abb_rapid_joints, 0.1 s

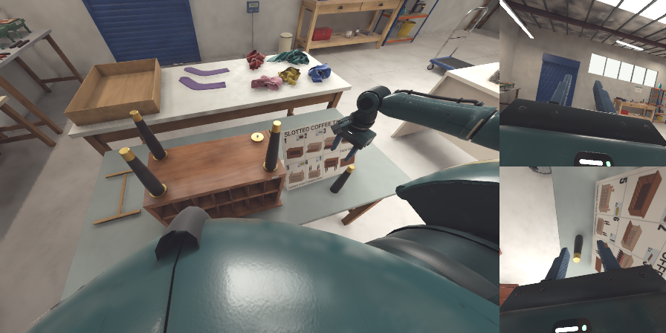R joints 61 78 -75 94 84 -77 -89, 407 -467 287, -1 1 -100, 97 26 -1, 52. L joints 75 68 -54 128 -9 -50 85, 521 260 782, 89 -9 46, -10 -100 0, 42. Torso joints 486. Base. Head -17 52. Camera 101 -22 747, 59 -18 -79, -29 -96 0
T_ROB_R: MoveAbsJ [60.7,78.4,-74.9,94.2,83.7,-77.2,-89.2], vmax, fine, tool0;
T_ROB_R: g_MoveTo 52.3;
T_ROB_L: MoveAbsJ [74.9,67.9,-53.9,128.0,-9.1,-49.7,84.7], vmax, fine, tool0;
T_ROB_L: g_MoveTo 41.9;
Set_torso [486.0];
Set_base [0.0,0.0,0.0];
Set_head [-17.0,52.1];

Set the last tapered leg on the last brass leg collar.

T_ROB_R: MoveAbsJ [56.8,79.8,-75.9,87.9,84.6,-71.4,-95.7], vmax, fine, tool0;
T_ROB_L: MoveAbsJ [74.9,67.9,-53.9,128.0,-9.1,-49.8,84.7], vmax, fine, tool0;
Set_base [-0.1,0.1,0.0];
Set_head [-17.0,52.0];
